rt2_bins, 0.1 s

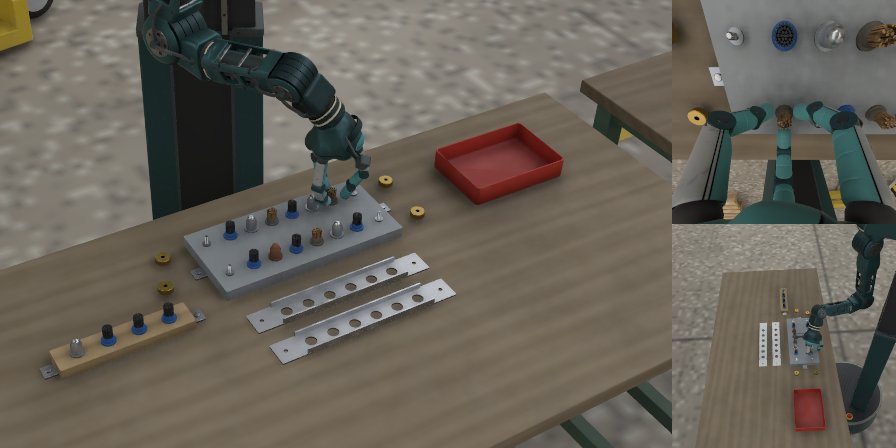R 223 227 43, 0 0 -100, -6 -100 0, 27, tips 0 -22 153, 19 11 153, -18 11 152. Base. Camera 1784 60 1229, -77 9 -63, 8 100 4

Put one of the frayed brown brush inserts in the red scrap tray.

0 128 128 128 128 128 128 208 128 128 128 128 128 128 128 128 128 128 128 128
